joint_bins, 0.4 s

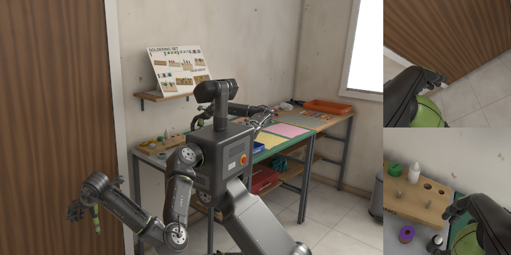R joints 111 83 -103 111 -105 58 -131, 486 -381 90, 11 20 -97, 97 -22 7, 50, tips 15 14 125, 24 79 126, 6 80 126, -10 40 66, -22 39 59. L joints -48 42 94 114 90 -98 -24, 155 569 65, 0 0 -100, -100 0 0, 96, tips 15 12 123, 21 -106 124, 4 -106 125, -13 -107 122, -28 -104 102. Torso joints 262. Base. Camera -716 1004 711, 63 -71 -31, -75 -67 0

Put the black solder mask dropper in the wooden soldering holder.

127 129 128 129 127 127 128 107 128 132 128 128 124 128 128 124 128 128 128 128 128 128 128 128 128 128 128 128 128 128 255 128 128 128 128 128 128 128 128 128 128 128 128 128 128 128 128 128 128 128
